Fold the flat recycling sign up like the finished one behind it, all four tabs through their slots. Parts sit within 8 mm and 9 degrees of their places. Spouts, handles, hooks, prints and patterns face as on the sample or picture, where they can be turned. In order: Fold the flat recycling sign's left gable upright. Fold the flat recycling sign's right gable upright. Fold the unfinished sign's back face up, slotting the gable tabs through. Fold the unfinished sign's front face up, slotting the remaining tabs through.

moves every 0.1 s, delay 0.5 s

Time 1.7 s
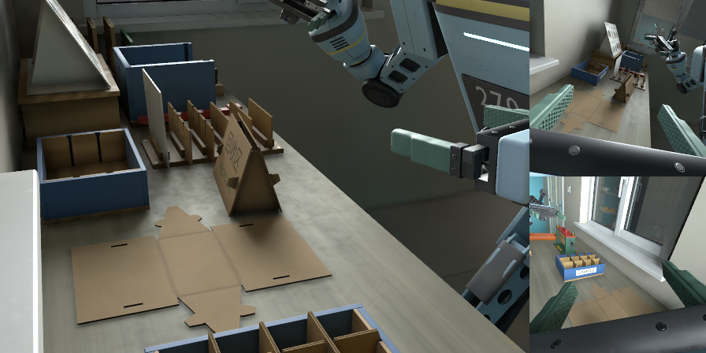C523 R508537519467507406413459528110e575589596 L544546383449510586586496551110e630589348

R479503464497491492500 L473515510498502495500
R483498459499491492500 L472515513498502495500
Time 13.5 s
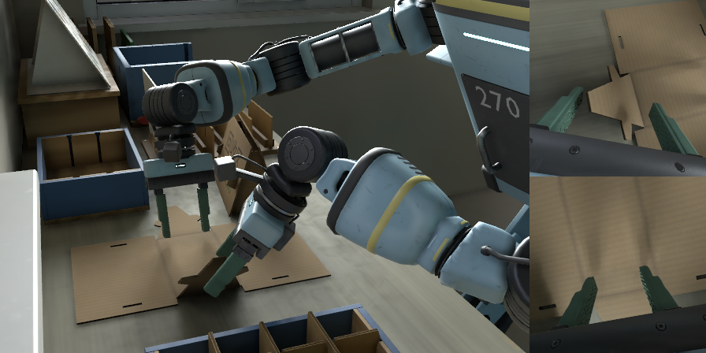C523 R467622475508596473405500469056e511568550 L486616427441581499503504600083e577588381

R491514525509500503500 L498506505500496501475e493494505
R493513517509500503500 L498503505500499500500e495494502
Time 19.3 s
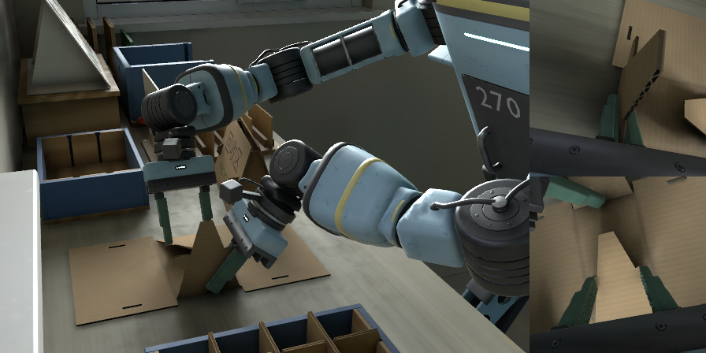C523 R470620464514589457405500468056e512572547 L483626434440577481467498594002e567577387

R483502517499495499500 L504498497500501502500e499490490
R482504507499496499511 L509497492499501503500e502489484
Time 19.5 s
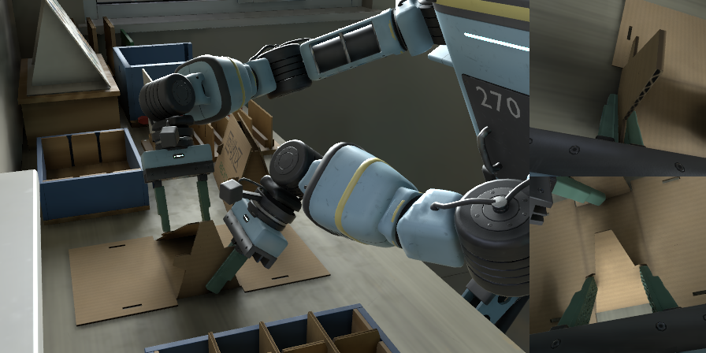C523 R468615469514589457405500468056e512570551 L483626434440577481467498594002e567577387

R483505496500497500500 L513497487498501505500e506493479
R485507488500497500517 L516498485498501506500
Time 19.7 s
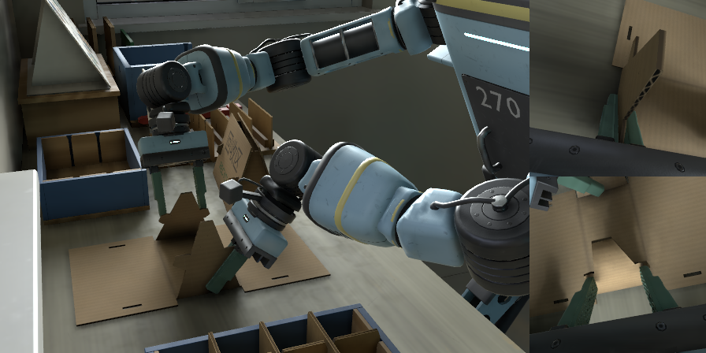C523 R465613476514589457405500468056e512568554 L483626434440577481467498594002e566576386

R487508481499497500500 L518498482498502507500
R489508477499497500509 L519496481497502508500
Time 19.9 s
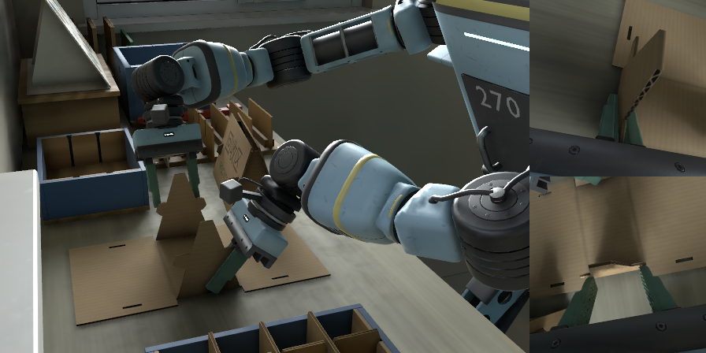C523 R462613481516589457406500465056e512568553 L483626434440577481467498595002e565574385

R492511475500497500500 L518497483497501508500e509487477
R494512476500497500504 L516497486498501507500e497467482
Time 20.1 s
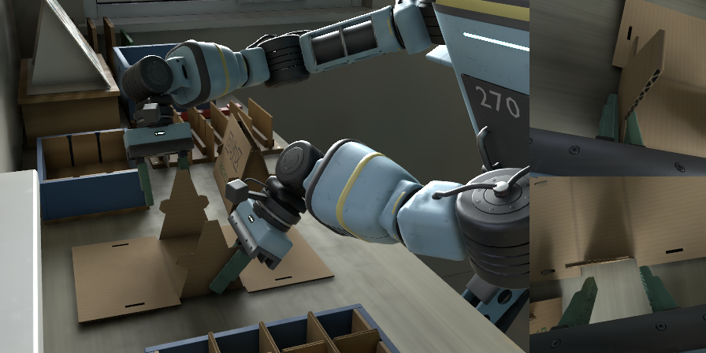C523 R458614482518588457407500462065e510567549 L485625432437575481468498595002e567572380

R496512480499497500500 L513498489498501506500e491459489
R499511484499497500500 L511500490498501504500e491464495
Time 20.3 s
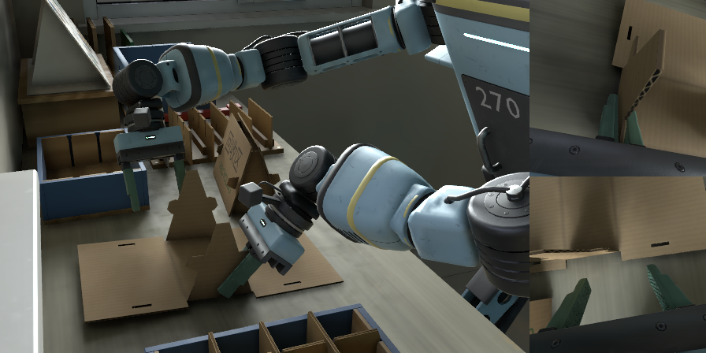C523 R455615479519588457408501460075e509567542 L489625429433572480469498595002e570572375

R500506491 L505499494e494478499
hold
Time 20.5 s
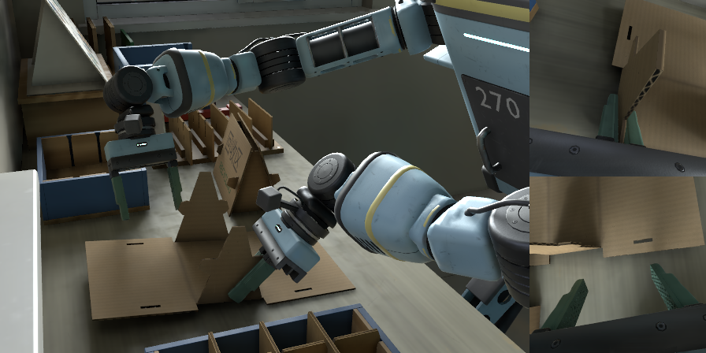C523 R453617474521588457409501458084e507566534 L494624425429568480471498596002e572571370

R499500500 L500500500
hold
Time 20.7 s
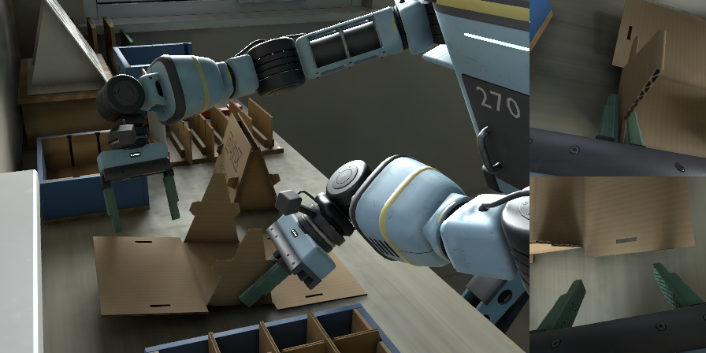C523 R451620469522588457410501455088e507565526 L497623422426564480472497596002e570562367

hold
hold
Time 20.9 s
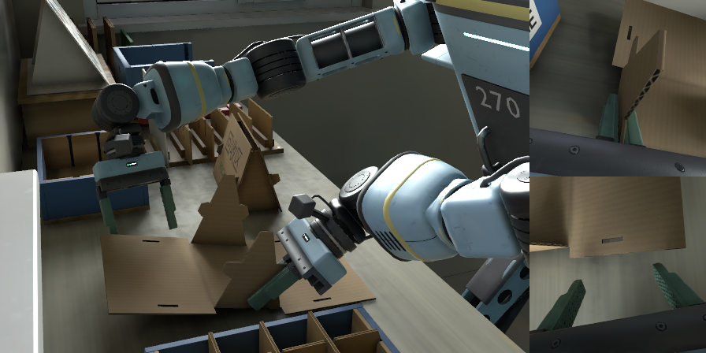C523 R451622466523587457411501453088e507565523 L499623420424562480472498596002e569556366

hold
R500500500
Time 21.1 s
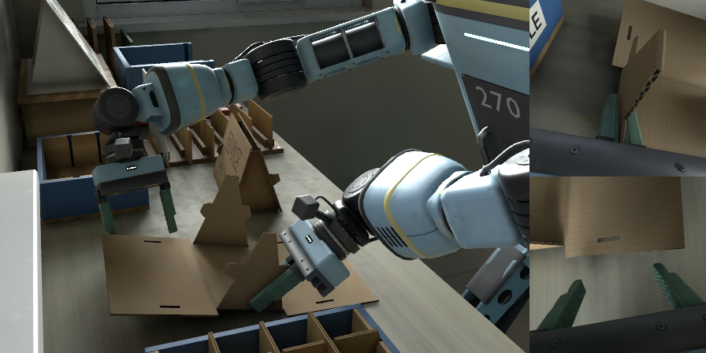C523 R451622465523587457411501454088e507565523 L499623419424562479472498596002e569556366

L501501500
hold
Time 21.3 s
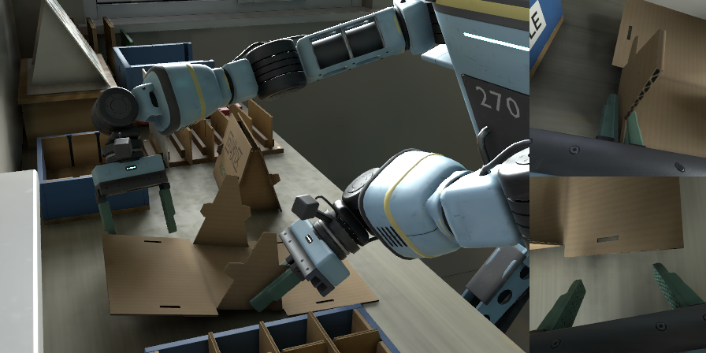C523 R451622465523587457411500454088e507565522 L499623419424562479472498596002e569556366

L500500500
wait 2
R502503494500499500500
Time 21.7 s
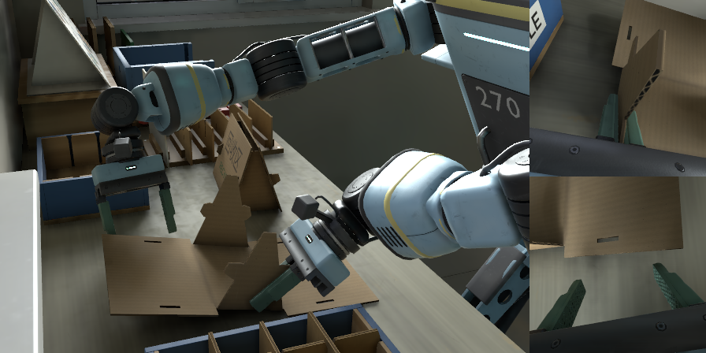C523 R451622465523587457411500454088e507565522 L499623419424562479472498596002e569556366

R504505488500498500500
R505504487 L499501500500500499500
R504502490500499500500 L499502500500500497500
R502501495 L499503500501500493500
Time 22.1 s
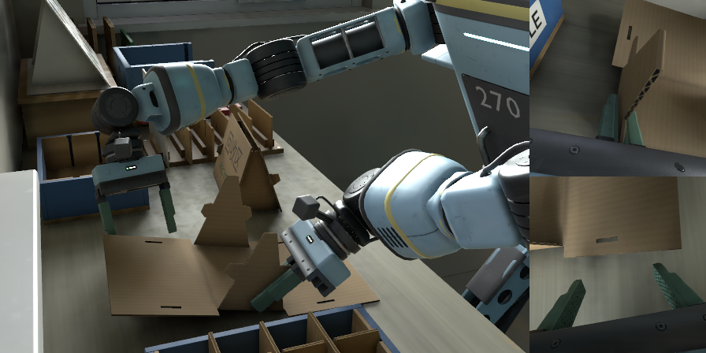C523 R451622465523587457411500454088e507565522 L499623419424562480472498596002e569556366

L498505500503500490500
R501499500 L498507501504501489500e498492500
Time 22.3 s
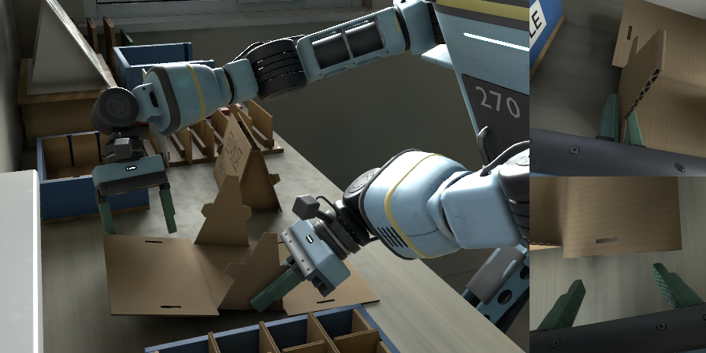C523 R452623464523587457412500453088e508565520 L499623420424562480472498596002e569556366

R502498500 L498509500503501490500e497494502
R503493501 L499512501502501493500e498500503
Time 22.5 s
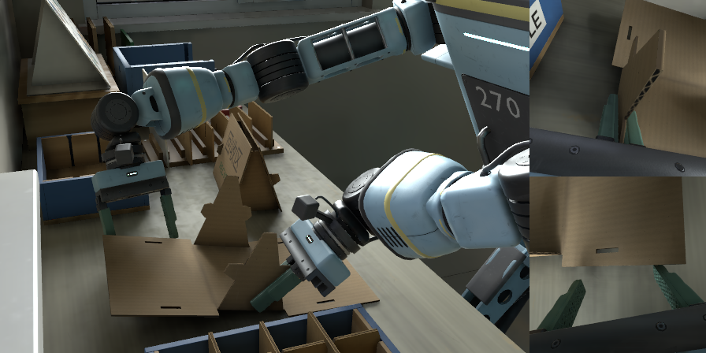C523 R453624461524587458412500452088e508565518 L499623419425563480472498596002e569556367

R505487501 L499514500501501496500
R508483502 L500515500
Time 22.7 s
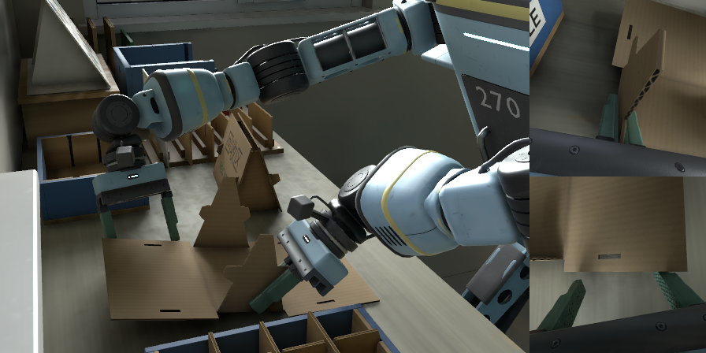C523 R453624460524587458412500452089e508565518 L499624419430568480472499596002e568555367

R510482503500499500497 L500516500
R513481503e499498527 L500516500500500500500
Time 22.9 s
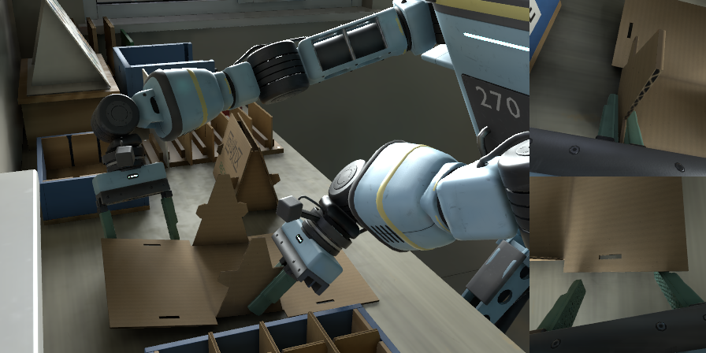C523 R453623460524587458412500452089e508565519 L499625419435574482472498596002e568553367

R515480503500499500493
R517481504
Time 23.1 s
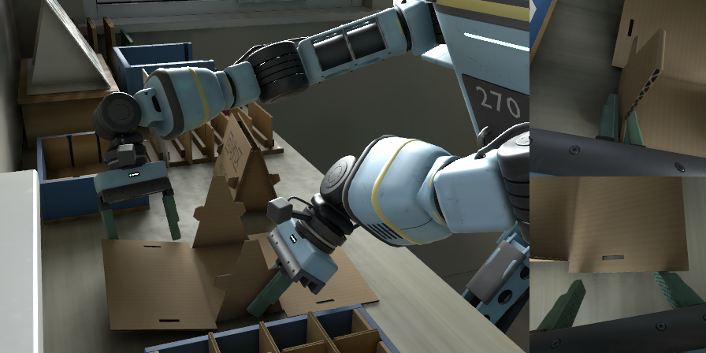C523 R454621461524587458412500452089e508565522 L498626419438577483472498596002e568552367

R517484504500500500493
R517487504
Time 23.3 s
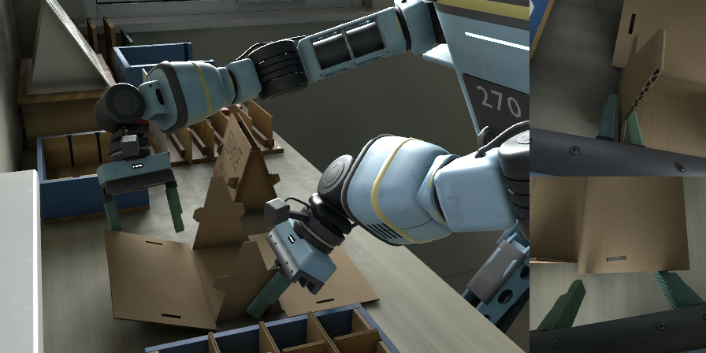C523 R456618461523588458412500452089e508566527 L498626419439578484472498596002e568552367

R516489503499500500495
R513492501498505504500
